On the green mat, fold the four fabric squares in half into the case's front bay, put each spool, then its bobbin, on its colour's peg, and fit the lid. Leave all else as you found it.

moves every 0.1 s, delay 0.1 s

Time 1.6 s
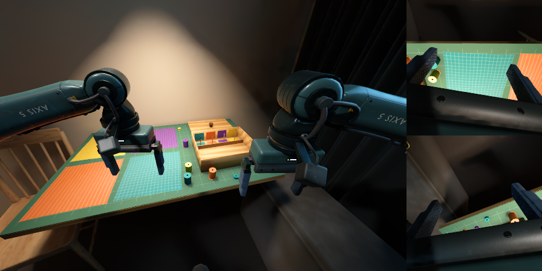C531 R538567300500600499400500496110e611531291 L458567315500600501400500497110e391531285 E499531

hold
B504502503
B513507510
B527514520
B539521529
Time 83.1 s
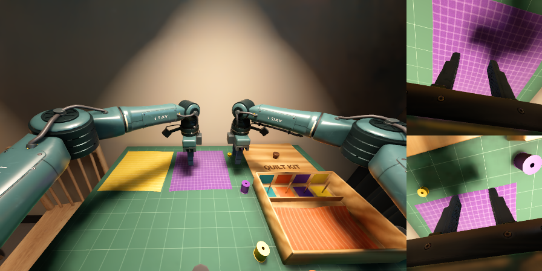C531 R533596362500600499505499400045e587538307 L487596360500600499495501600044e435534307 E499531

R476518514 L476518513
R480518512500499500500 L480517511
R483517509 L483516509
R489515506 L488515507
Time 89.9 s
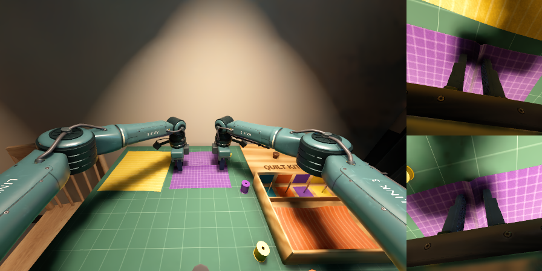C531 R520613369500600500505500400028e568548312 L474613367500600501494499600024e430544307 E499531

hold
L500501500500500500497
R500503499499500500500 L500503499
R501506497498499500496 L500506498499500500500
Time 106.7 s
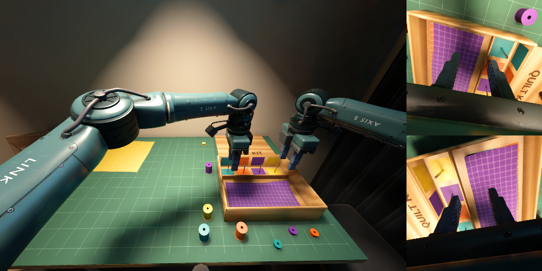C531 R573582341500600500503500400044e621536282 L527581339500600500497500600044e461525304 E499531

B507525500
B508527500
B509530500
B509533500
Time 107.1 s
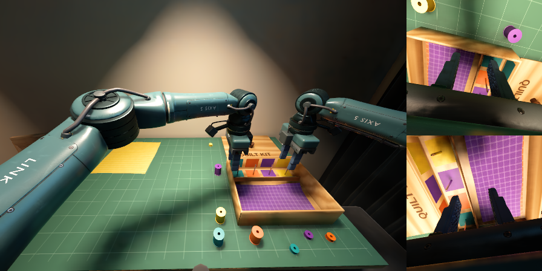C531 R573582341500600500503500400044e621536282 L527581339500600500497500600044e461525304 E499531

B510535500
B510537499
B511538499
B511539500
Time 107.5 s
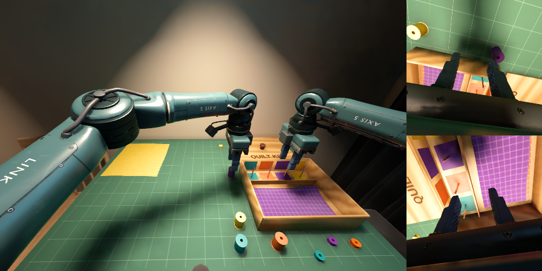C531 R573582341500600500503500400044e620536282 L527581339500600500497500600044e460525305 E499531

B511540500
B511541500
B511541500
B511541500
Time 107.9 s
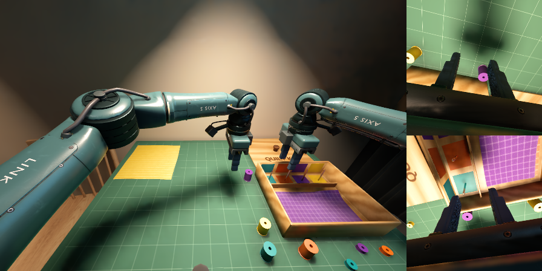C531 R573582341500600500503500400044e620536282 L527581339500600500497500600044e460525305 E499531

B512541500
B512540500
B511539500
B510538499
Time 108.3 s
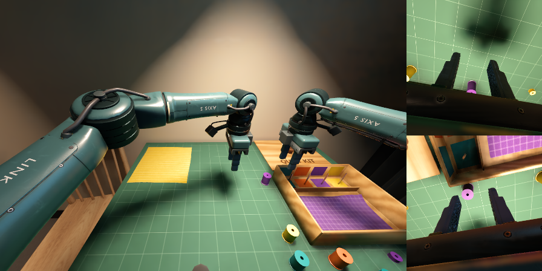C531 R573582340500600500503500400044e622536282 L527582339500600500497500600044e462525304 E499531

B510536499
B510535500
B509533500
B508530500
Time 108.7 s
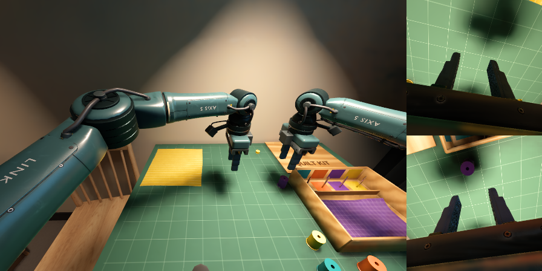C531 R573582340500600500503500400044e620536282 L527582339500600500497500600044e460525305 E499531

B508527500
B507525500
B506522500
B505519500
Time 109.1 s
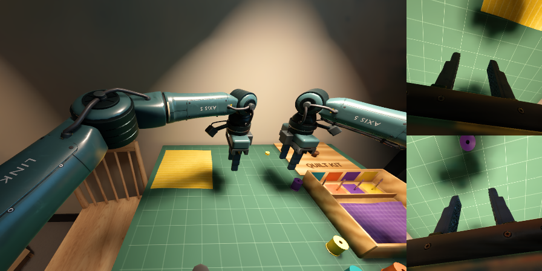C531 R573582340500600500503500400044e621536282 L527582339500600500497500600044e461525304 E499531

B505515500
B504512500
B502508500
B501505500
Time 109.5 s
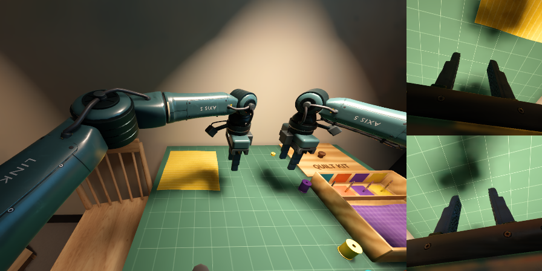C531 R573582340500600500503500400044e620536282 L527582339500600500497500600044e460525305 E499531

hold
hold
hold
hold
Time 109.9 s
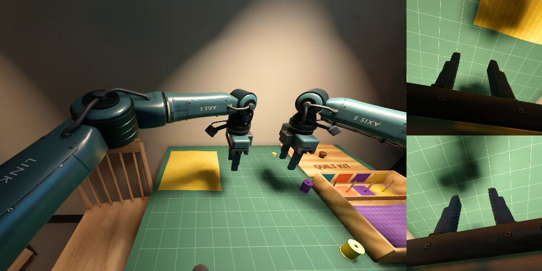C531 R573582341500600500503500400044e620536282 L527581339500600500497500600044e460525305 E499531

hold
R498500501 L498500501
R495500502 L495500503
R489500505 L489500505
R485500507 L485500507
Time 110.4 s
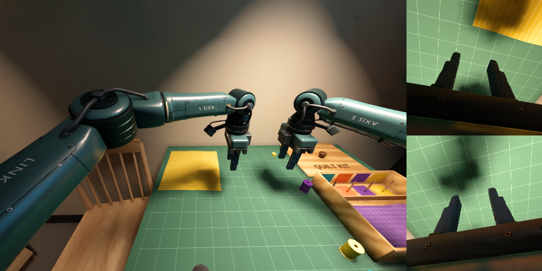C531 R571582341500600500503500400044e619535284 L525581340500600500497500600044e458525305 E499531

R480501509 L480501509
R477501510 L477502511
R473503512 L473503513
R470505513500501501500 L470505514500501500500
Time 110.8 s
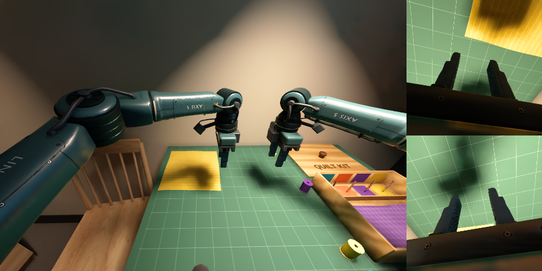C531 R561582345500600500503500400044e612535291 L515582345500600500497500600044e450525306 E499531

R468508514 L468508515
R466510515 L466510516
R465512516 L465512516
R463513516500500500500 L463513517
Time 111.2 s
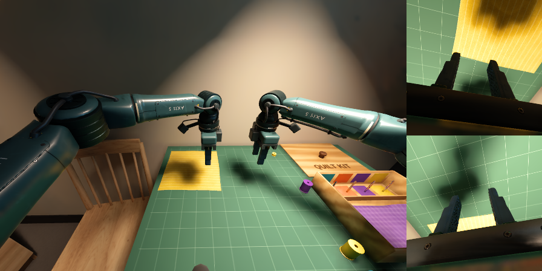C531 R548586351500600500502500400044e602536299 L501586351500600500498500600044e440527307 E499531

R463514516 L463515518
R464516516500501500500 L463515517
R465517516 L464516517
R465517516 L465517517501501500500
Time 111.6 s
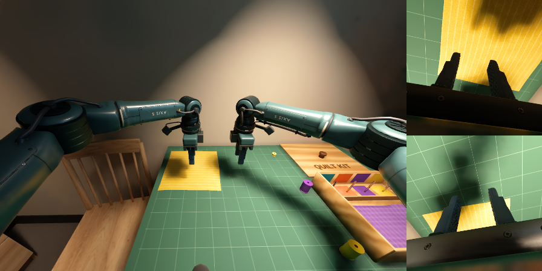C531 R532592358500600499501499400044e587539307 L486592358501600500498500600044e431531306 E499531

R467517515 L467517516
R469517513 L469517514
R473516512 L472517513
R475517511500501500500 L475516512
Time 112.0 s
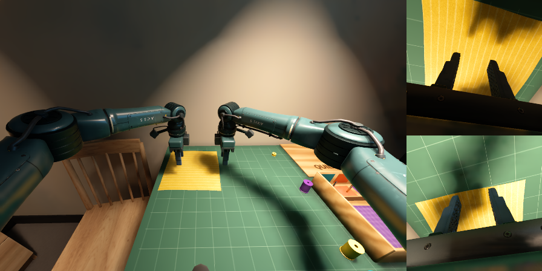C531 R519599363500600499501499400044e573543311 L473599364501600500499500600044e425535306 E499531

R479516510 L479515510
R483515507 L483514508
R488512505 L488513505
R492511503 L493512503
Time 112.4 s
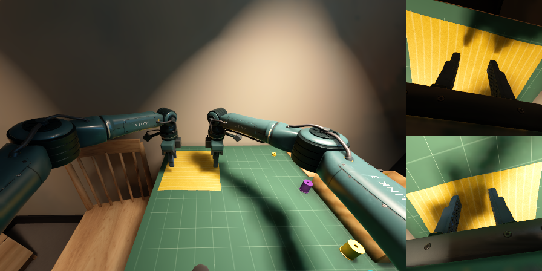C531 R512605367500600499500499400044e563546312 L465605367501600500499500600044e423539305 E499531

R496512502 L496511502
R499512501 L499511501
R500511500 L501511500
R500510500 L501510499
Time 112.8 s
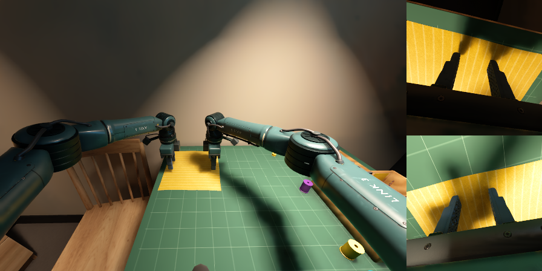C531 R511610367500600499500499400044e561549312 L465610368500600501499499600044e424541306 E499531

R500509500 L500508500
R500507500 L500508500
R501507500 L500508500
R501508500 L500508500
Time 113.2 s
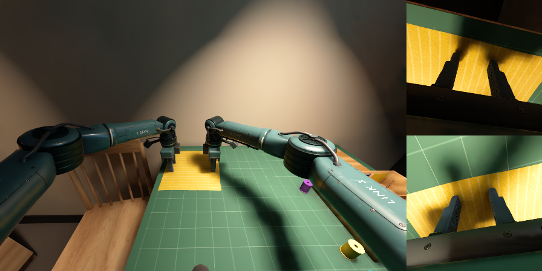C531 R511613367500600499501499400044e561550312 L465613368500600501499499600044e424543306 E499531

R500506500 L500506500
hold
hold
R500506500499500500496 L500506500499501500496
hold
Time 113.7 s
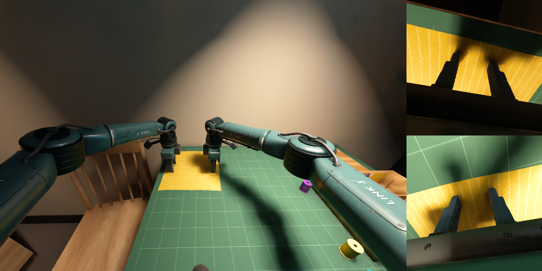C531 R511614368500600500500500400044e561551312 L465613368500600501499499600043e424543306 E499531

hold
hold
R500506499499500500495 L500506499499500500496
hold
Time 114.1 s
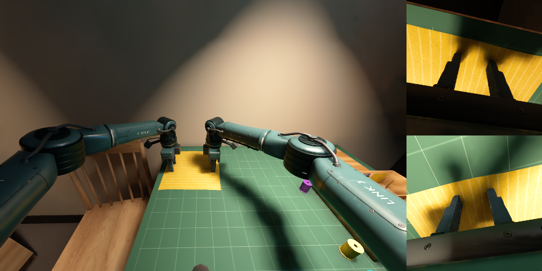C531 R511614368500600500500500400037e561551312 L465613368500600501500499600037e424543306 E499531

hold
hold
R500506499499500500496 L500506499499500500495
hold
hold
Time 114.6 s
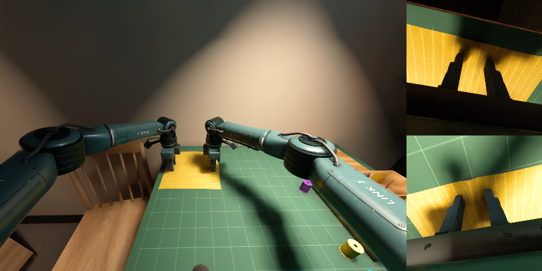C531 R511614368500600500500500400033e561551312 L465613368500600501500499600033e424543306 E499531

hold
R501506500499500500495 L499506499499500500495
hold
hold
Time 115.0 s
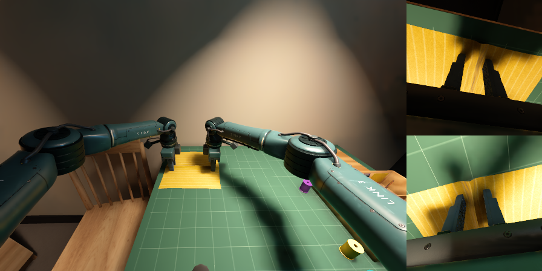C531 R511614368499600500500500400029e561551312 L465613368500600501500499600029e424543306 E499531

hold
hold
hold
R501506499499500499494 L499506499499500500494
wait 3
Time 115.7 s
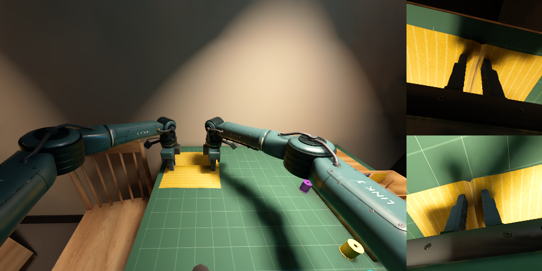C531 R511614368500600500500500400024e561550312 L465613368501600501500499600023e424543306 E499531

R500506499499500500495 L499507500499500501495
hold
hold
R500506500499500500497
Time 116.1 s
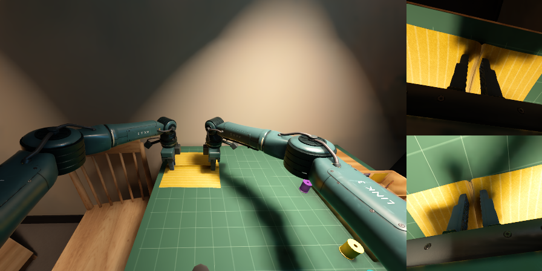C531 R511614368500600500500500400019e561551312 L465613368500600501500499600019e424543306 E499531

R500506500499500500494 L499506499499500500494
hold
hold
hold
R500506499499500500493 L500506499499500500493
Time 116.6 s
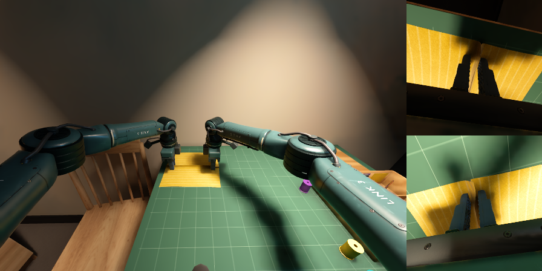C531 R511614368500600500500500400014e561551312 L465613368500600501500499600014e424543306 E499531

R500505499499500500493 L500506499499500500493
hold
R500505499499500500495 L499506499
hold
